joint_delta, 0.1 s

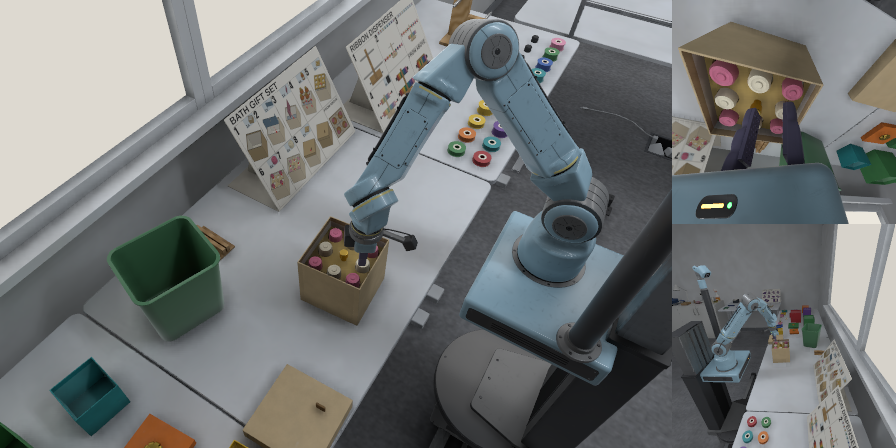R joints -5 37 49 117 -56 50 34, 402 292 204, 4 2 -100, -53 85 -1, 28. Torso joints 583. Base. Camera 101 884 1093, 34 -55 -76, -85 -53 1

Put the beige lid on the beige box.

R415526472449507521578494
